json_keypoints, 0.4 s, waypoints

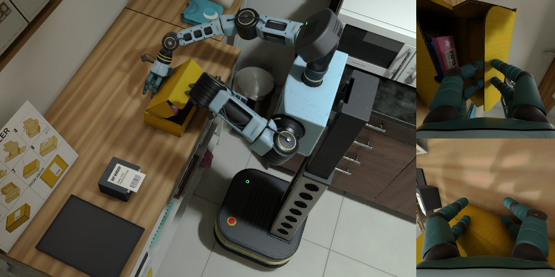R 625 -4 54, 10 62 -78, 8 -79 -61, 57, tips 18 -37 131, 19 37 131, -19 37 131, -19 -37 131. L 450 12 162, 99 -1 -17, 17 0 99, 7, tips 18 17 131, 19 -5 130, -19 -6 129, -19 18 131. Base. Camera 103 979 1520, 13 -51 -85, -92 -38 8
{"right": {"points": [612.6, -78.2, 147.3, 621.6, 26.2, 77.2, 627.8, -34.7, 29.9], "thumb": [18.5, -36.8, 131.1], "index": [18.6, 36.9, 130.8], "middle": [-18.6, 37.2, 131.4], "ring": [-18.6, -37.2, 130.9]}, "left": {"points": [331.3, 12.9, 181.8, 451.9, 12.3, 175.0, 447.4, 12.2, 148.8], "thumb": [18.5, 17.3, 130.5], "index": [18.6, -5.5, 129.9], "middle": [-18.6, -6.2, 128.7], "ring": [-18.6, 17.6, 130.6]}, "base": [0.0, 0.0, 0.000]}

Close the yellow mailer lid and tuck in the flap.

{"right": {"points": [610.4, -70.6, 166.3, 620.3, 33.9, 96.4, 626.5, -27.2, 49.0], "thumb": [18.5, -36.7, 131.1], "index": [18.6, 36.8, 130.7], "middle": [-18.6, 36.9, 130.8], "ring": [-18.6, -37.2, 131.2]}, "left": {"points": [341.3, 12.1, 175.5, 460.1, 11.7, 156.2, 455.3, 11.6, 136.8], "thumb": [18.5, 12.3, 129.3], "index": [18.6, 0.0, 127.9], "middle": [-18.6, -2.6, 128.0], "ring": [-18.6, 9.7, 128.2]}, "base": [0.1, 0.0, 0.000]}
